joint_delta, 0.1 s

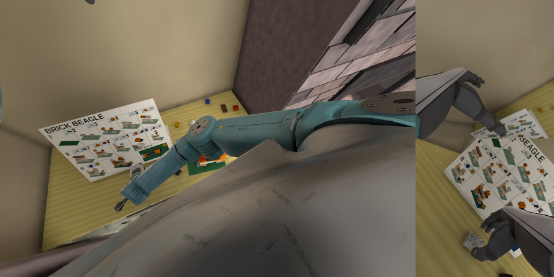R joints 52 -16 -110 61 16 -73 105, 370 139 768, 0 0 -100, 100 2 0, 49, tips 15 15 124, 24 79 125, 6 78 125. L joints 98 -13 -37 63 26 -115 43, 542 -31 1323, 0 0 -100, -100 0 0, 96, tips 15 12 123, 21 -106 124, 4 -106 125. Torso joints 380. Base. Camera 100 -34 1416, 40 -25 -88, -53 -85 0

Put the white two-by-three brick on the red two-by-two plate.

R481493493459488532497492t500504500i500495500m500495500
